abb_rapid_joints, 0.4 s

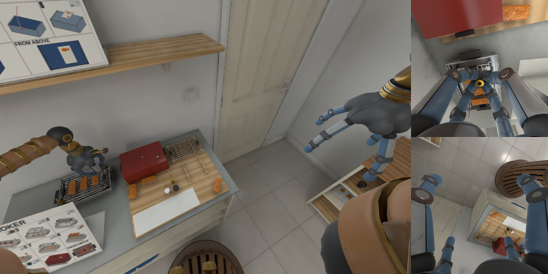R joints 104 95 -64 136 112 -104 -54, 355 -480 530, 0 0 -100, 0 100 0, 195, tips 0 -110 179, 109 0 179, 0 109 179, -109 0 179. L joints 78 80 -106 99 77 -76 77, 595 533 162, 0 0 -100, -60 -80 1, 12, tips 0 16 179, 16 0 179, 0 -16 179, -16 0 179. Torso joints 524. Base. Camera 112 -10 906, 66 -8 -75, -12 -99 0
T_ROB_R: MoveAbsJ [104.4,94.9,-64.0,136.1,112.4,-103.7,-54.3], vmax, fine, tool0;
T_ROB_R: g_MoveTo 195.4;
T_ROB_R: Set_thumb [0.0,-109.6,178.9];
T_ROB_R: Set_index [109.4,0.0,179.0];
T_ROB_R: Set_middle [0.0,109.4,179.0];
T_ROB_R: Set_ring [-109.4,0.0,179.0];
T_ROB_L: MoveAbsJ [77.7,79.8,-105.6,98.8,77.4,-76.4,77.4], vmax, fine, tool0;
T_ROB_L: g_MoveTo 12.4;
T_ROB_L: Set_thumb [0.0,16.2,178.7];
T_ROB_L: Set_index [15.7,-0.1,178.9];
T_ROB_L: Set_middle [0.0,-15.8,178.7];
T_ROB_L: Set_ring [-16.3,-0.4,178.6];
Set_torso [524.1];
Set_base [0.0,0.0,0.0];

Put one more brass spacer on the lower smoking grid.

T_ROB_R: MoveAbsJ [104.3,95.1,-63.8,136.0,112.7,-103.8,-54.3], vmax, fine, tool0;
T_ROB_L: MoveAbsJ [79.4,80.8,-104.8,87.5,80.8,-75.0,60.5], vmax, fine, tool0;
T_ROB_L: g_MoveTo 0.0;
T_ROB_L: Set_thumb [0.0,4.3,172.2];
T_ROB_L: Set_index [-2.2,0.0,168.7];
T_ROB_L: Set_middle [0.0,2.0,168.6];
T_ROB_L: Set_ring [0.7,0.5,168.7];
Set_torso [521.7];
Set_base [0.1,-0.1,0.0];
